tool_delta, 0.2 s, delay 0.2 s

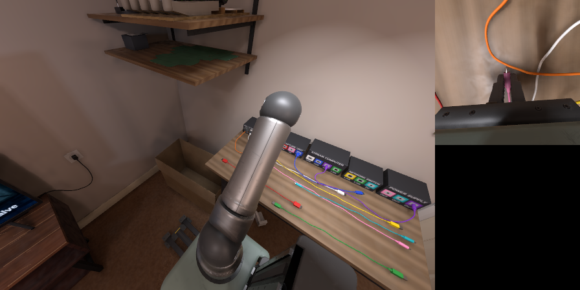R 207 670 611, -13 99 11, 64 0 77, 11. Base. Camera 683, 0 70 71, 100 0 0

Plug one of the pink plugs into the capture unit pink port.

R466515448496500521489 B500500500
